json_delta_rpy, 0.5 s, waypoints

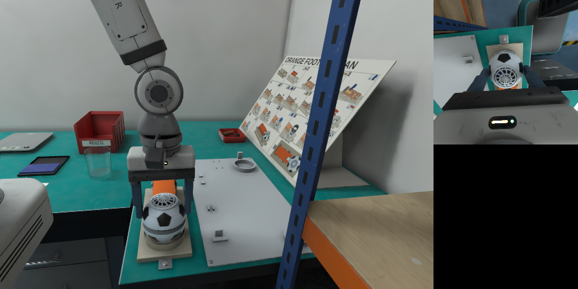R 59 -352 76, 0 0 -100, -1 100 0, 79. Base. Camera -334 -360 359, 91 -20 -36, -20 -98 5

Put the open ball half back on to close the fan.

{"arm": {"position": {"x": 0.2, "y": -0.1, "z": -8.4}, "rotation": {"roll": 0.1, "pitch": 0.1, "yaw": -0.3}, "grip": 0.59}}
